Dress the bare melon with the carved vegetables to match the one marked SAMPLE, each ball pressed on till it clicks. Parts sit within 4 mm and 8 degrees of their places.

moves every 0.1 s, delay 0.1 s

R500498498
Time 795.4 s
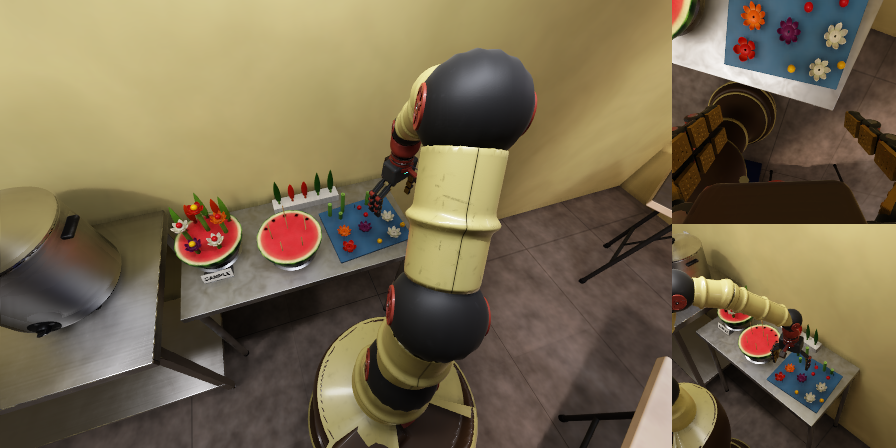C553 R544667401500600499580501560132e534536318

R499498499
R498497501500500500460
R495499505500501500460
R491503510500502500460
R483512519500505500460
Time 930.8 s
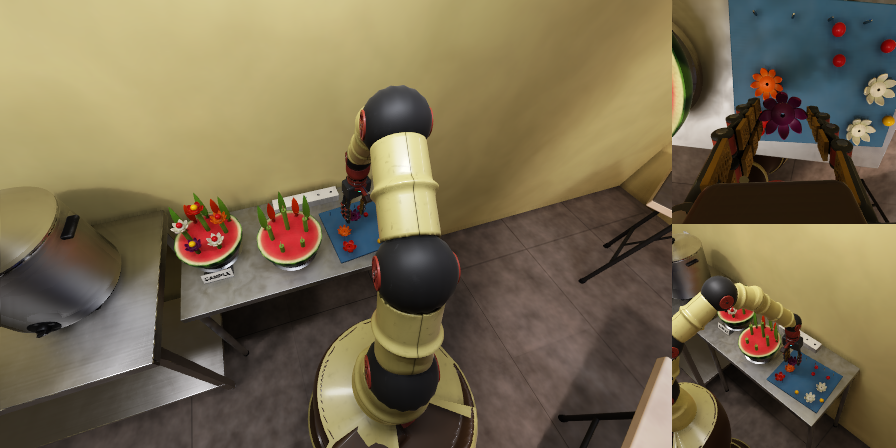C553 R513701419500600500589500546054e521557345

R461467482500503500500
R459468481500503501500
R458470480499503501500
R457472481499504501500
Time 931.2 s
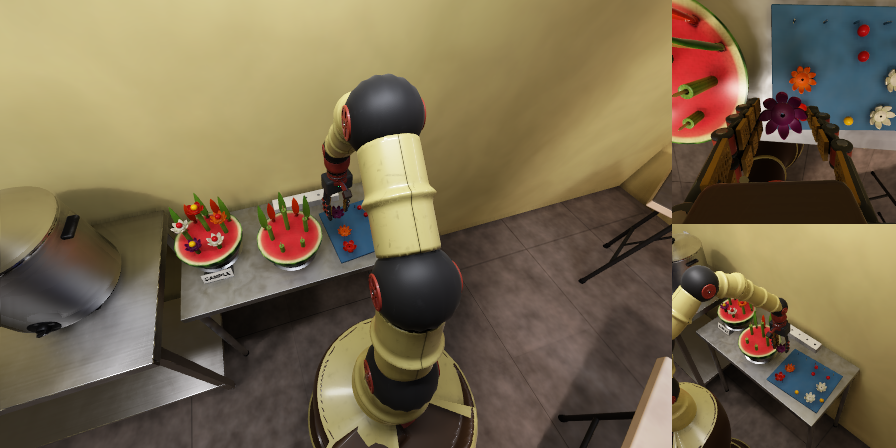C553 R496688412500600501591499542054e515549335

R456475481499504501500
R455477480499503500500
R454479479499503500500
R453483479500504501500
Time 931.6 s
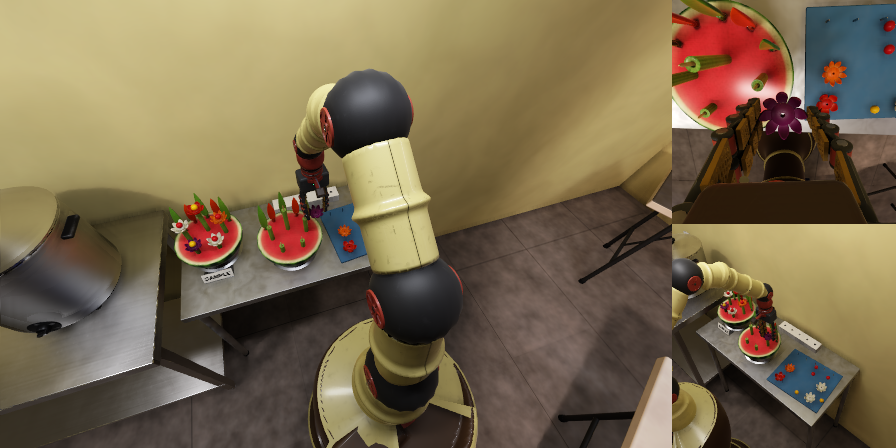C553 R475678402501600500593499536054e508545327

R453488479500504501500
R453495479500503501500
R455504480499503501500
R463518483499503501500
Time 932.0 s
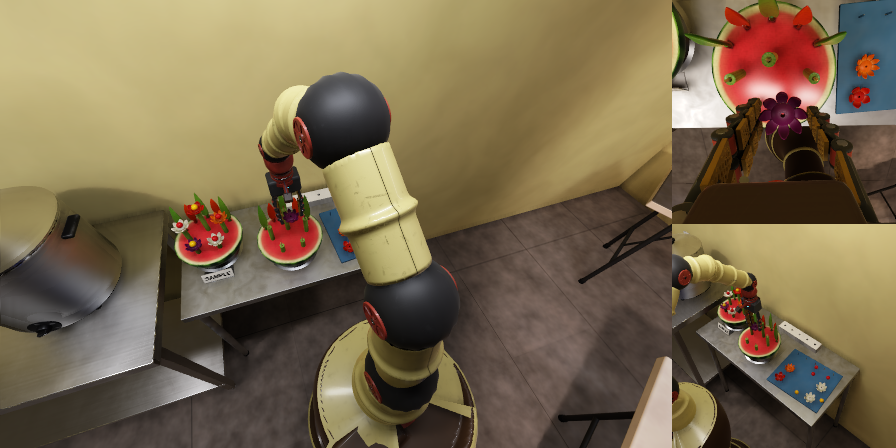C553 R455678394501600500595499532054e500544323

R474527487
R487527492
R496518497
R501510499
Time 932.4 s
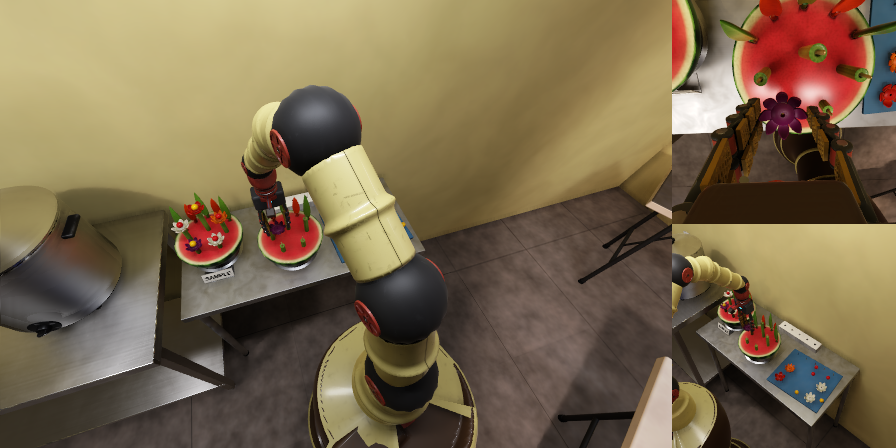C553 R450688391501600500595499531054e495549326

R502504500
hold
hold
hold
hold
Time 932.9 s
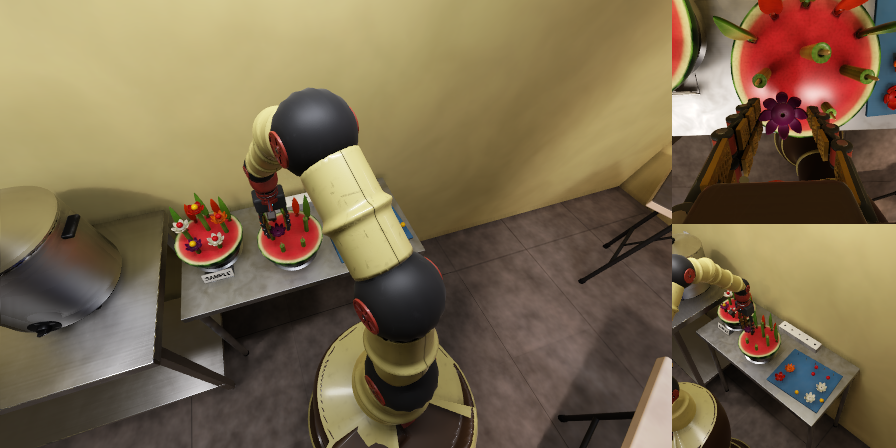C553 R450689392500600500595500531054e494550327

hold
hold
R502499500
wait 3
R503501493
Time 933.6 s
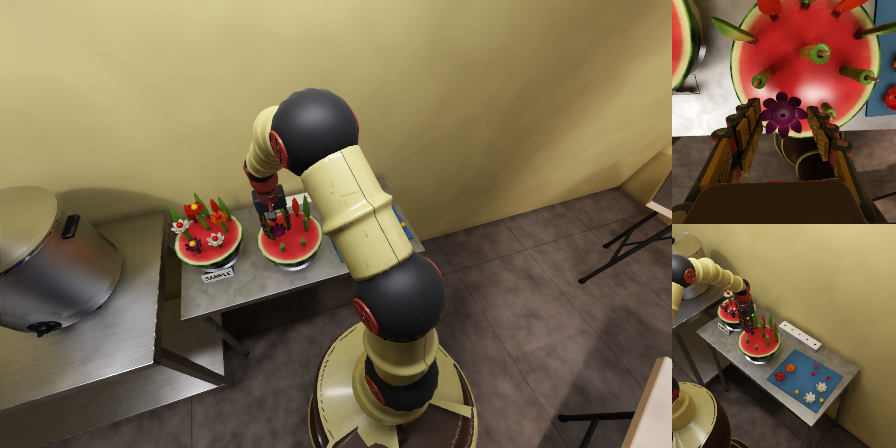C553 R450689392500600500595500531054e494550327

R505504487
R506508484
R505510487
R504511492
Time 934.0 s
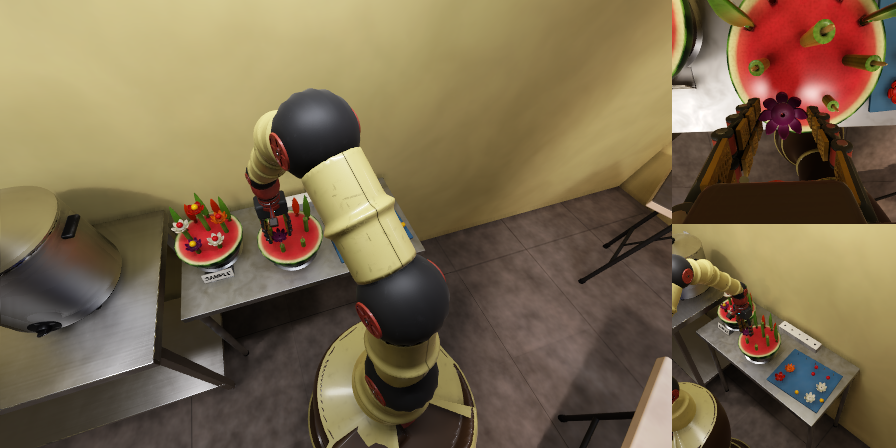C553 R452694386500600500595500531054e494550325

R502511497
R501511499
R501512500
R501510500
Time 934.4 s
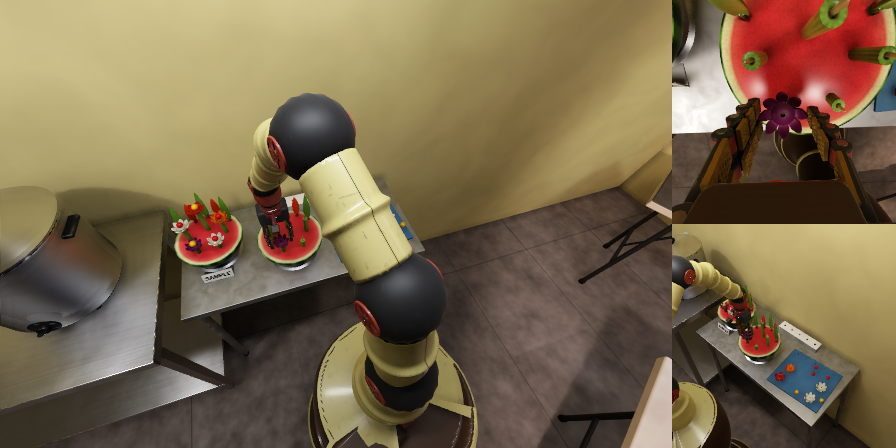C553 R452698386500600500595500531054e493552327

R502508499
R502504499
R502501499
hold
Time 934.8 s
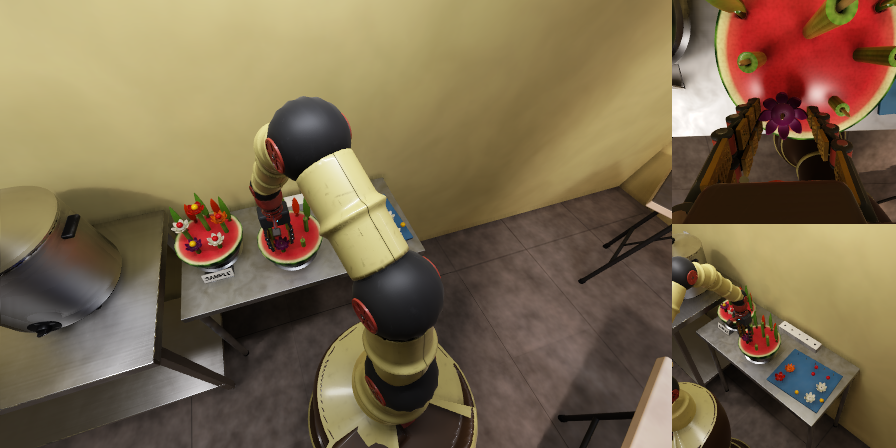C553 R452701386500600500595500531054e492553328

hold
R501499500500500500512
hold
hold
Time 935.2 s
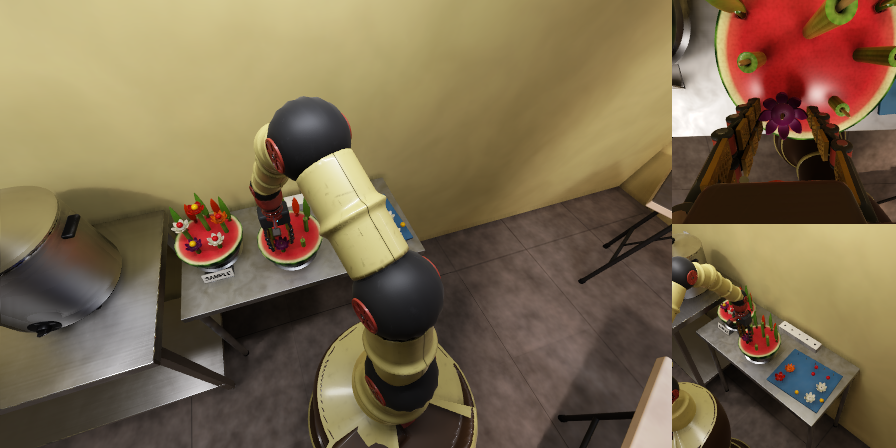C553 R452701386500600500595500531054e492553329

R501499499
hold
hold
hold
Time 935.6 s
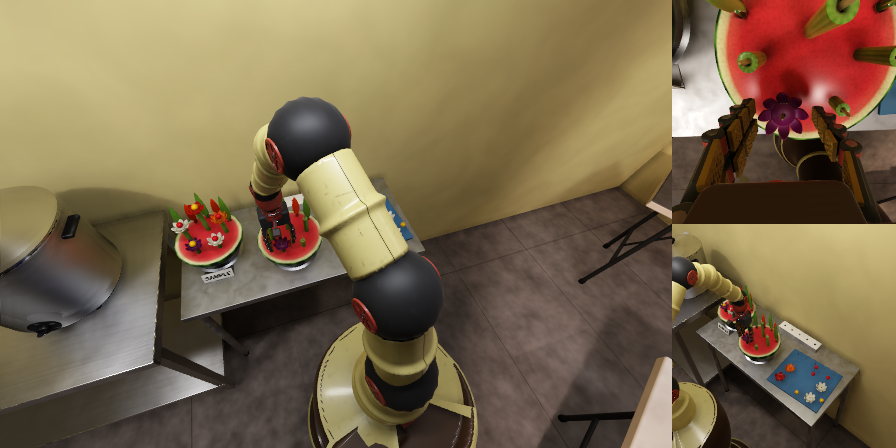C553 R452701386500600500595500531066e492553328

hold
R501497500
R501494500
R502487500
R504481500500500500467
R515480503
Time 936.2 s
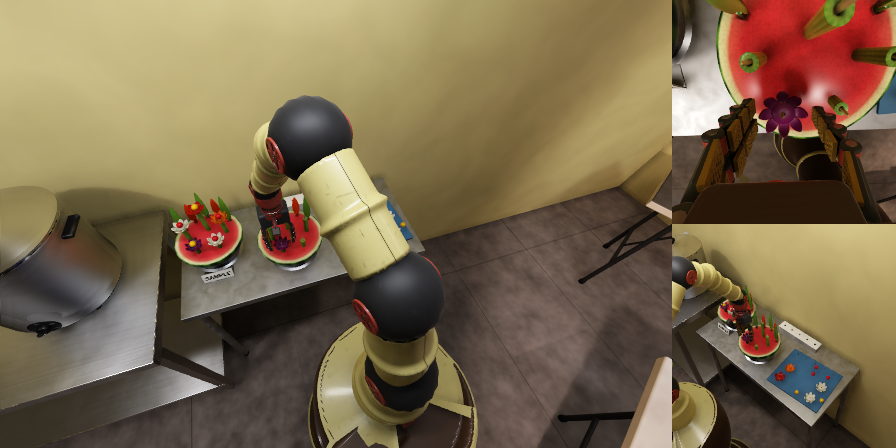C553 R452697386500600500595500531066e494551326

R529483507
R544489510
R552495512
R555501513
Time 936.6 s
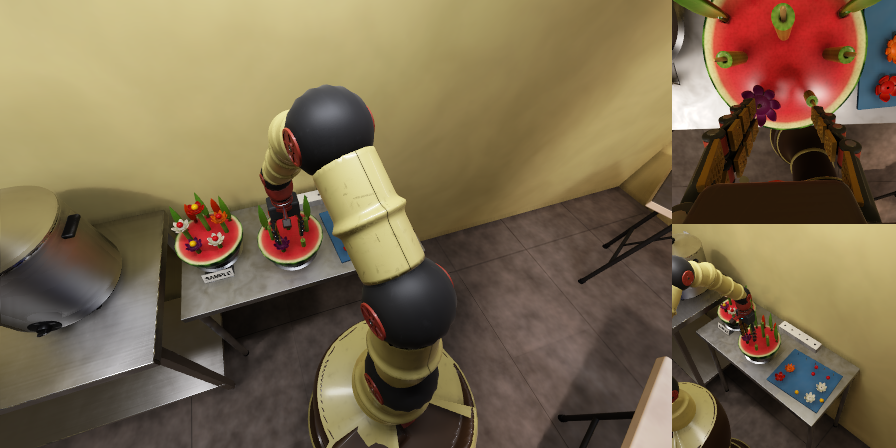C553 R468692390499600500595501531056e503547326

R555504514
R555506513
R554508512
R554510512
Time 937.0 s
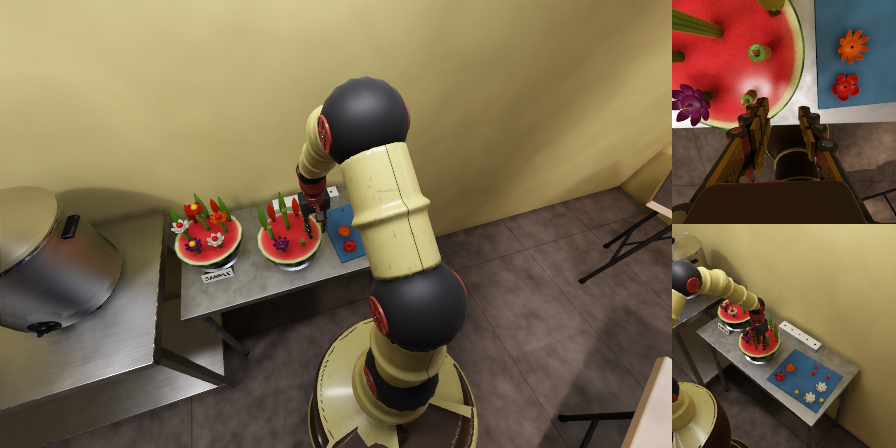C553 R491695396499600500595501531033e512548329

R554511513
R553513512
R553515511
R552517512
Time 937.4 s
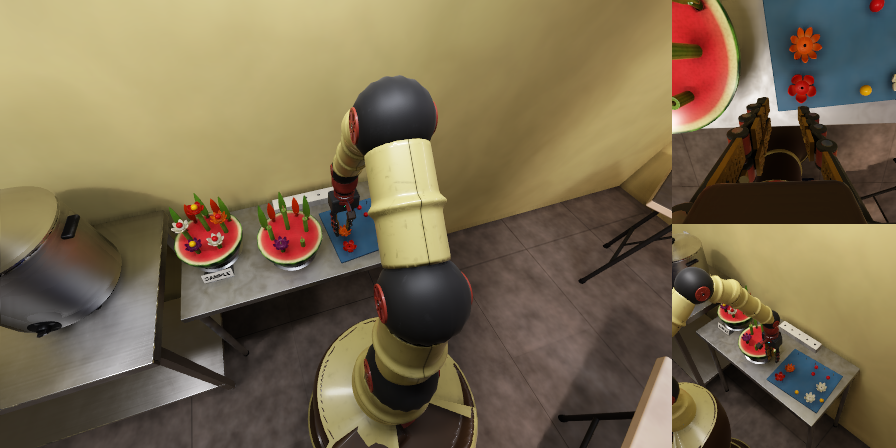C553 R513701401499600499595501531033e522551335

R551519512
R549523511
R547526510
R542531509
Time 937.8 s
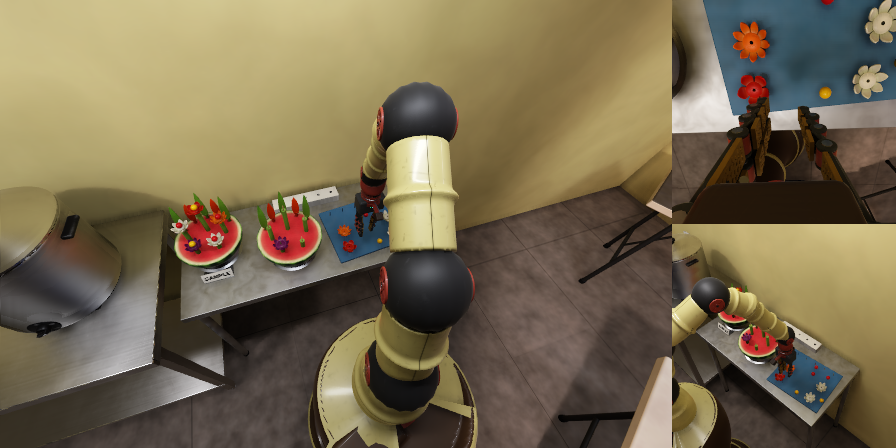C553 R534711406499600499595502531033e532558344

R535534508
R523529504
R511521501
R503511500
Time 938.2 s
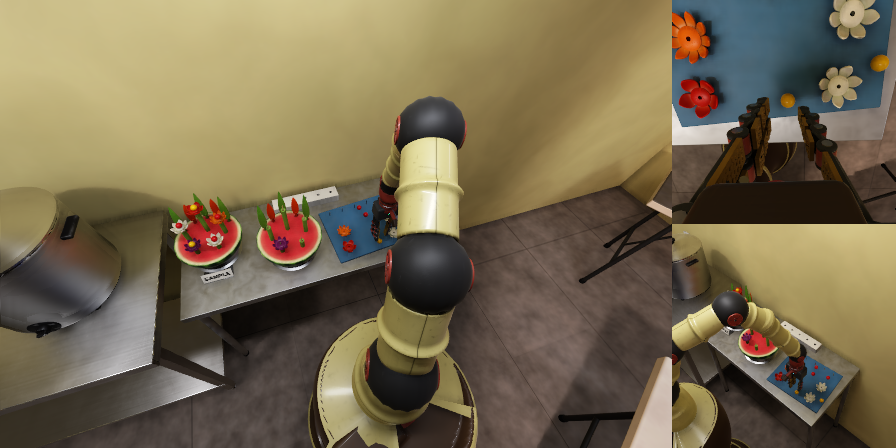C553 R544723408499600499595501531033e538567351

R500504499
hold
hold
R500499499
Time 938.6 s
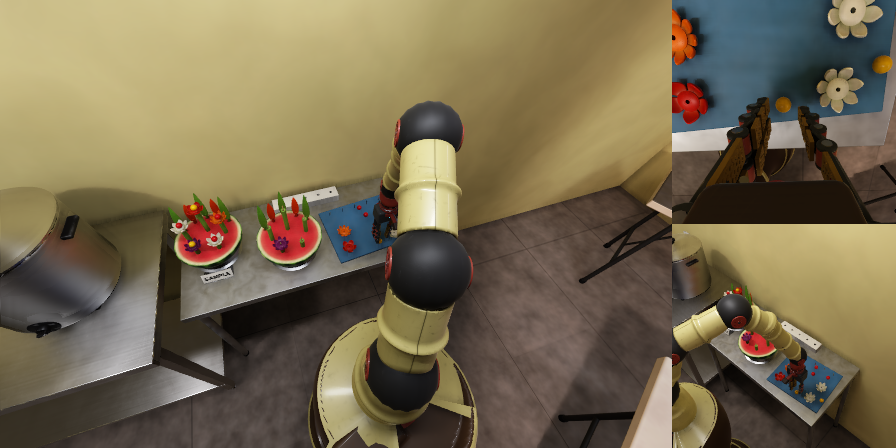C553 R545725409500600500595500531033e538568352

hold
hold
hold
R499498498
R498498498
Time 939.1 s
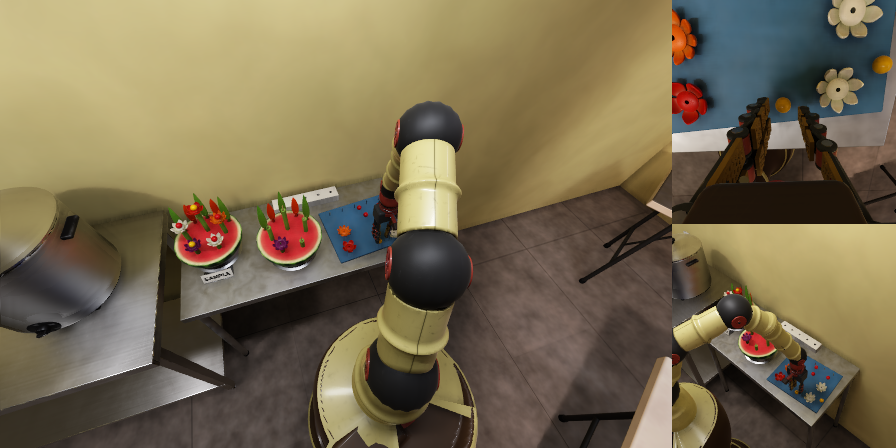C553 R545725409500600500595500531033e538568352

hold
hold
hold
R500503499
R500507500
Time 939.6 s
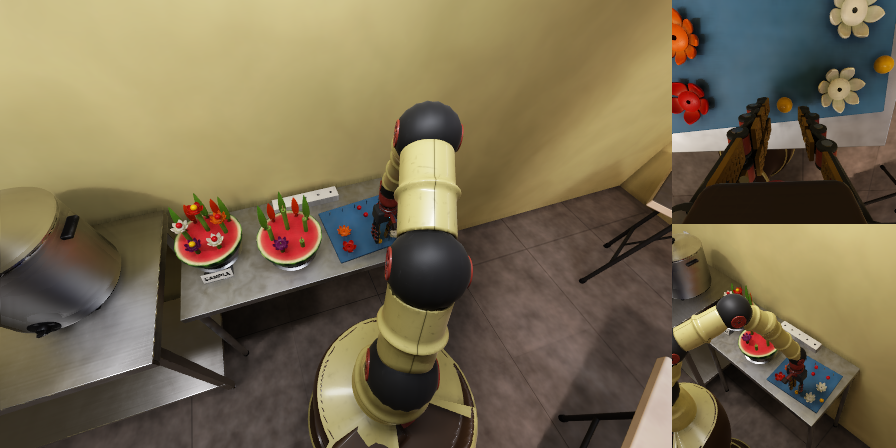C553 R544727409500600500595500531033e538569352

R500510500
R500510500
R500509499
R500506498
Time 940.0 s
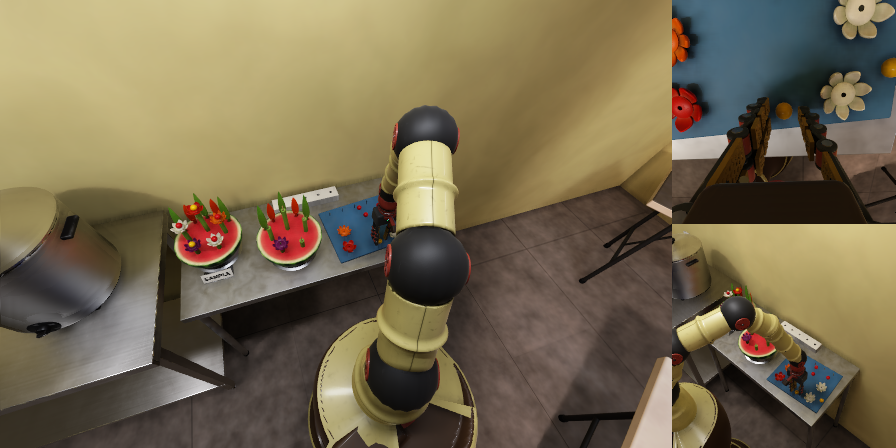C553 R545731409500600500595500531033e538572355

R499503498
hold
R500498499
R500498499500500500466
R500498499
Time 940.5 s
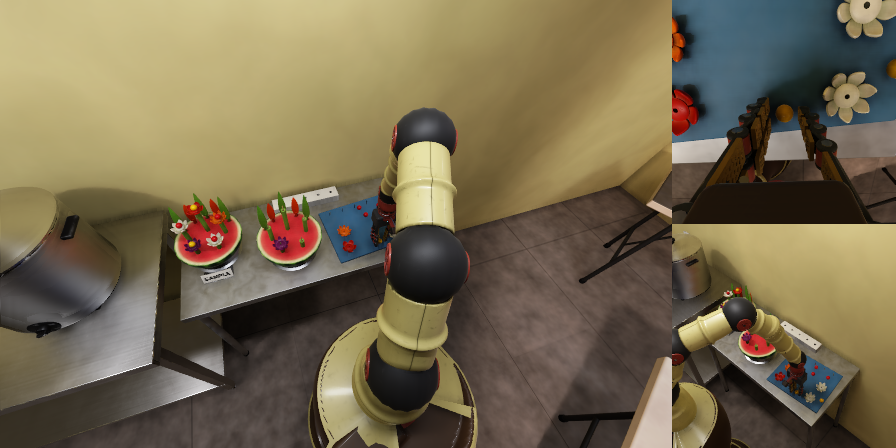C553 R544732409500600500595500531033e538573355

hold
Re499498505
hold
hold
hold
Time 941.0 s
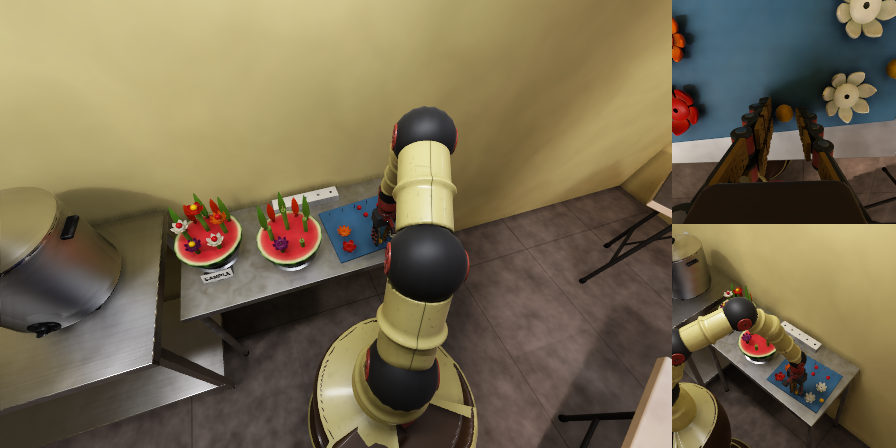C553 R544732409500600500595500531021e538573356

hold
hold
hold
hold
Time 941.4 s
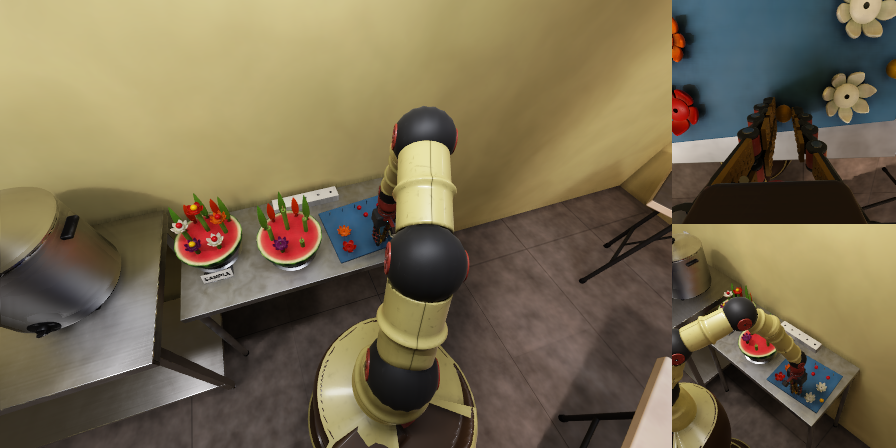C553 R544732409500600500595500531018e538573356

hold
R500496498
R500494498
R499490499
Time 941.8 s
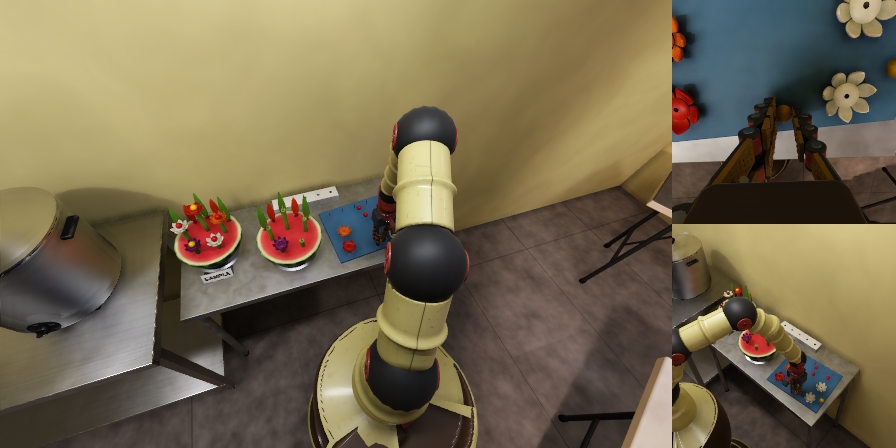C553 R544731409500600500595500531018e538572355

R495485498
R482478495500499500500
R469473491500497500500
R459471490500496500500
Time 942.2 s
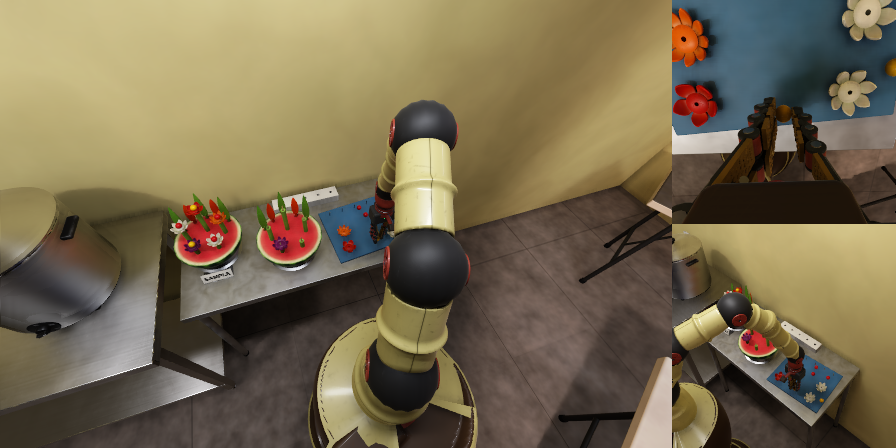C553 R537723407500600500595500533018e533566350

R455471489500495500500
R454471489500494500500
R455472488499494501500
R454473488499494501500
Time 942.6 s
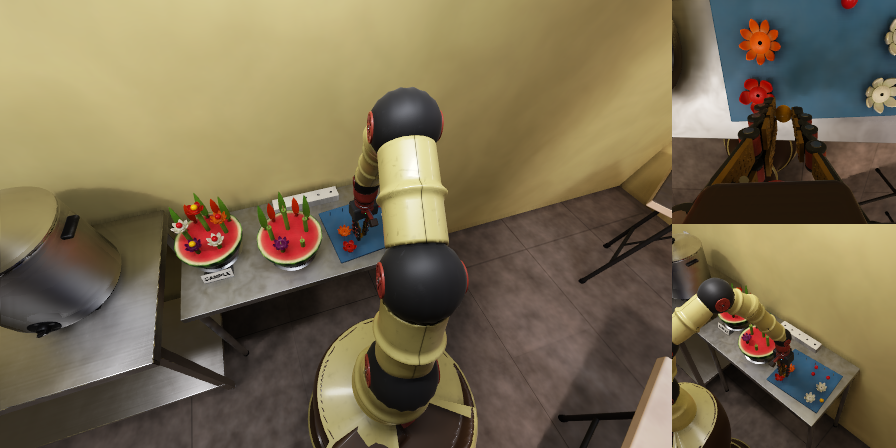C553 R519712403501600501592499540018e523557342

R453474489499494501500
R452474488500494501500
R452475488500494501500
R452476488499494501500
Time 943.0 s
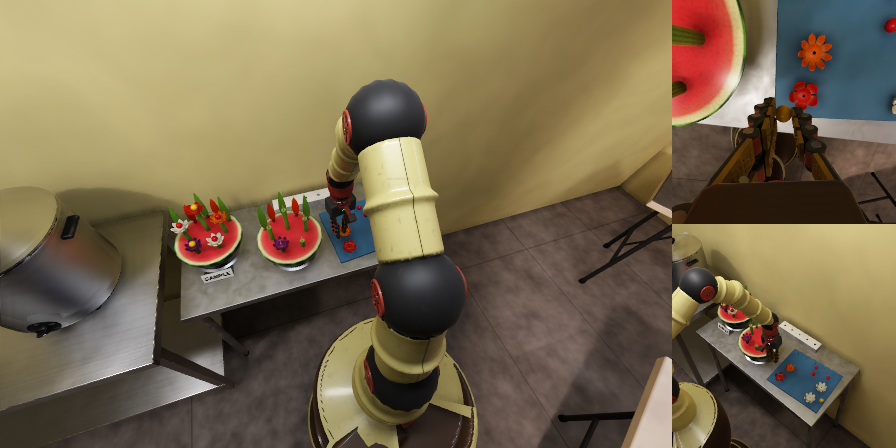C553 R496700398501600501587499549018e514550334

R451477488499494501500
R450479488500494501500
R450481488500494501500
R449483488499494501500
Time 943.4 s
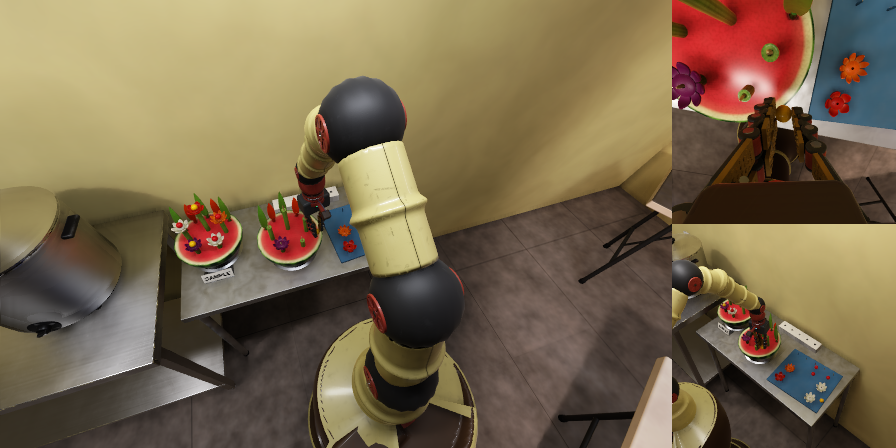C553 R477693394501600501583499556018e506547327

R449485488499495501500
R449491488499495501500
R452497489500495501500
R464503492
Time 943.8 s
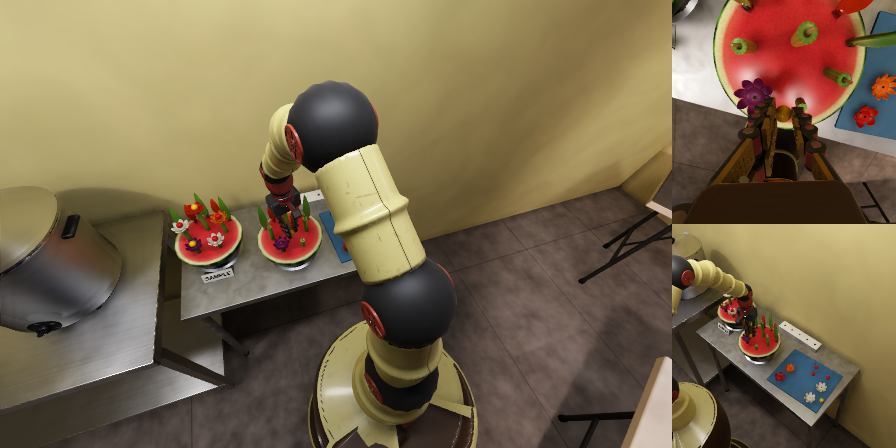C553 R456689389501600500579499562018e497548325

R478505495
R491504498
R498502499
hold
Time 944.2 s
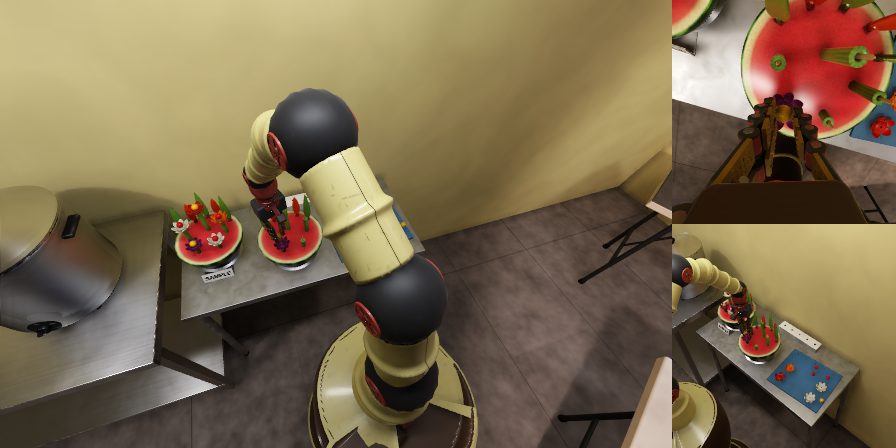C553 R450691388500600500578499562018e494549325

hold
hold
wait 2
R502499500
hold
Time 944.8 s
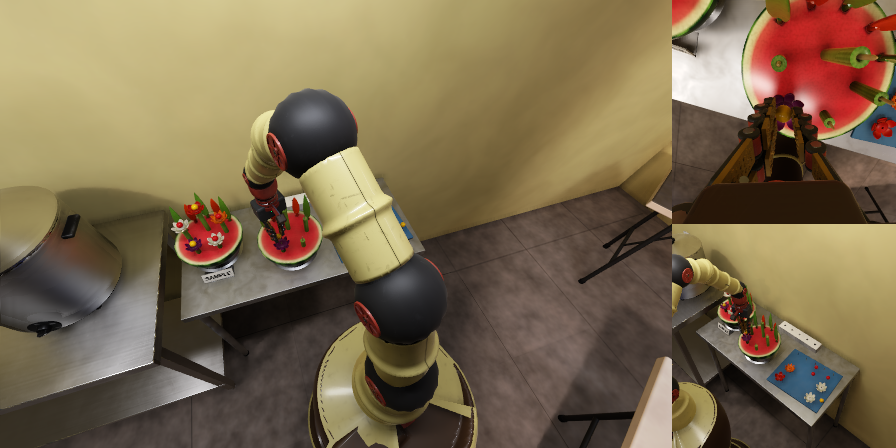C553 R450691388500600500578500562018e494549325

hold
hold
R504501496
R506504494
R506506494
